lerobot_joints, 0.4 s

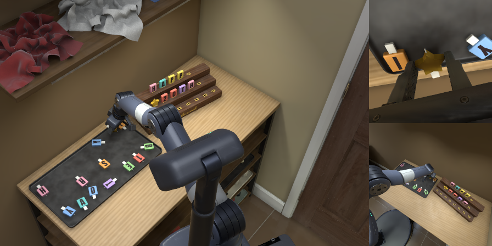R joints -8 74 39 12 49 -33, 758 132 47, 28 20 -94, -56 83 1, 40. Torso joints 536. Base. Camera -463 421 1461, 59 -31 -74, -42 -91 4
{"j1.pos": -7.8, "j2.pos": 74.3, "j3.pos": 39.0, "j4.pos": 12.4, "j5.pos": 49.0, "j6.pos": -32.6, "grip.pos": 36, "t1.pos": 535.9, "forward.pos": 0.0, "left.pos": 0.0, "turn_left.pos": 0.0}

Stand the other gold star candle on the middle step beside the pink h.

{"j1.pos": -2.5, "j2.pos": 66.1, "j3.pos": 44.2, "j4.pos": 19.3, "j5.pos": 51.2, "j6.pos": -14.1, "grip.pos": 33, "t1.pos": 535.8, "forward.pos": 0.0, "left.pos": 0.0, "turn_left.pos": 0.0}
